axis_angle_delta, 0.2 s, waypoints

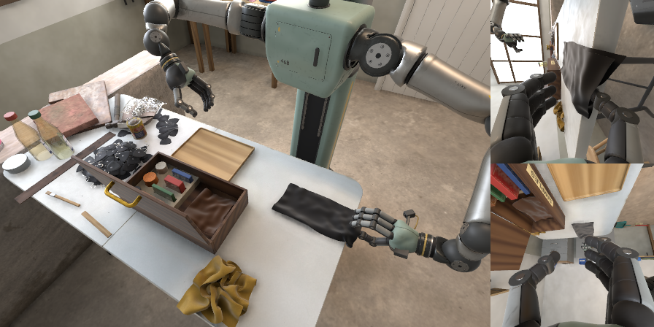R 467 -146 242, 8 74 -66, -100 4 -8, 38, tips 0 -29 145, 23 28 147, 0 27 147, -23 28 146. L 406 405 29, 15 -95 -25, -3 25 -97, 51, tips 0 35 145, 23 -33 147, 0 -33 147, -23 -33 146. Base. Camera 885 418 729, -49 -46 -74, -64 77 -4

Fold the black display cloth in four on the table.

right position: 0.0 0.0 0.0; gripper: 4.0; thumb: 0.0 -0.1 0.0; index: 0.0 0.0 0.0; middle: 0.0 0.1 0.0; ring: 0.0 0.0 0.0
left position: 0.0 0.1 -0.2; gripper: 4.2; thumb: 0.0 -0.5 0.0; index: 0.0 0.5 0.0; middle: 0.0 0.5 0.0; ring: 0.0 0.5 0.0
